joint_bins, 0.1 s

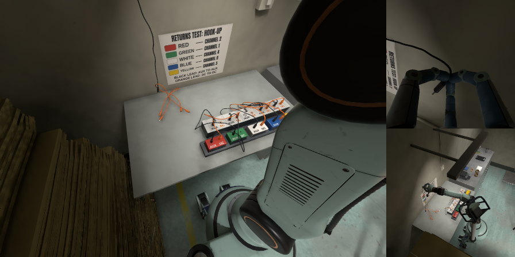R joints -24 6 64 -44 34 53, 642 161 1518, 97 1 -24, 24 -22 95, 0, tips 0 -11 133, 3 3 133, -8 4 132. Torso joints 268. Base. Camera 39 188 1503, 51 -17 -85, -31 -95 0

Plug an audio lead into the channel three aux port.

128 129 122 126 124 117 18 128 129 126 126 127 125 130 127 125 128 128 128 128
